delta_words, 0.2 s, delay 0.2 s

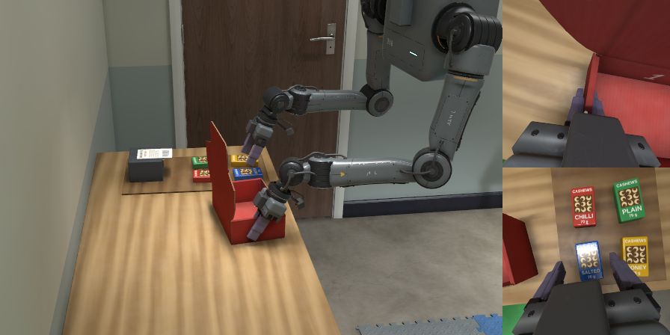R -4 862 1932, -42 91 -7, -17 0 99, 85. L 8 920 1537, -52 84 -15, -27 0 96, 13. Base. Camera 948, 0 42 91, 100 -1 0

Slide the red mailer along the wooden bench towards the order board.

R down 41 away 1 tipaway 0 close 13 L right 1 up 2 tipaway 0 open 10 B500500500
